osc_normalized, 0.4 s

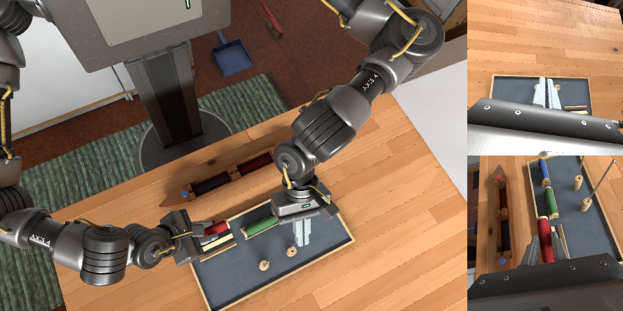R 531 -56 100, -1 64 -77, 100 3 1, 24. L 642 118 196, 61 -13 -78, -15 -99 5, 3. Base. Camera 685 -61 935, -35 15 -93, 40 92 0

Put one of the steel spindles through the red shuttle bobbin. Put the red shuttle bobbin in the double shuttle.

[-0.257, -0.008, 0.145, 0.000, 0.000, 0.000, 1.00, -0.174, 0.024, -0.031, -0.429, 0.019, 0.034, 1.00, 0.000, 0.000, 0.000]
